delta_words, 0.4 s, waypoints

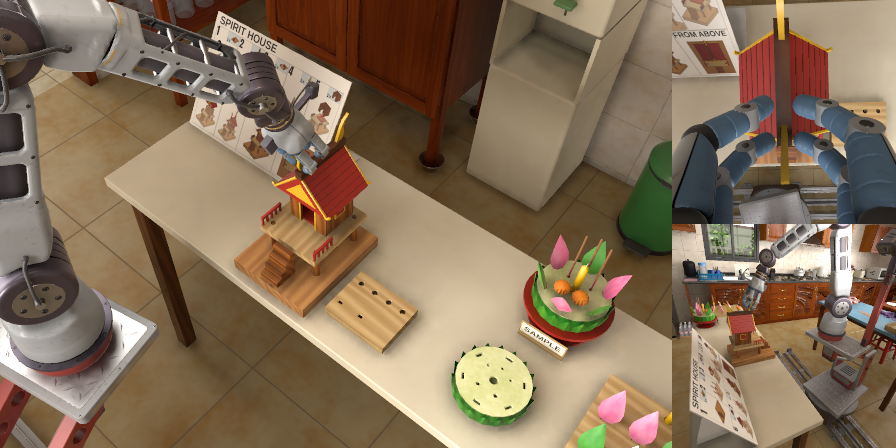R -51 887 900, 27 91 32, 76 1 -65, 15, tips 18 -16 147, 18 16 147, -18 16 147, -18 -16 147. Base. Camera 1997, 0 77 64, 100 -1 0

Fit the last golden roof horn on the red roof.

R left 9 up 52 near 6 tipaway 0 open 2t500500500i500500500m500501500r500499499 B500500500
